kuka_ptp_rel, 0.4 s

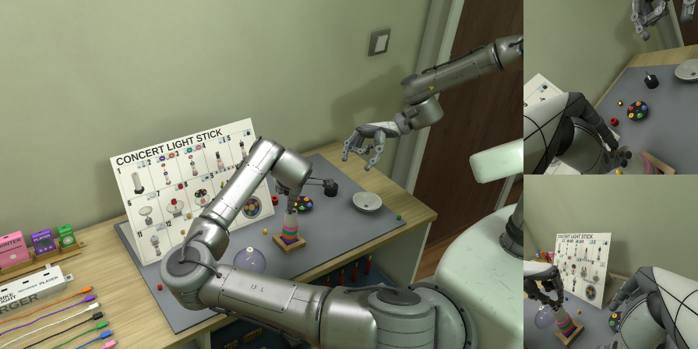R joints 126 70 -146 104 -149 -26 -47, 590 -218 215, -19 68 -71, 96 27 0, 33, tips 13 17 134, 17 85 135, 7 47 80, -11 43 71. L joints 67 41 -50 102 -123 73 -145, 614 1 151, 5 -3 -100, -83 56 -6, 0, tips 17 -39 134, 18 -60 136, 7 -48 68, -11 -46 60. Torso joints 643. Base. Camera -137 686 986, 64 -50 -59, -60 -80 3

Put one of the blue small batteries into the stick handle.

R: GRIP(32.9)
L: PTP_REL {A1 -0.32, A2 -0.20, A3 -0.29, A4 -0.14, A5 -0.45, A6 -0.38, A7 0.04}
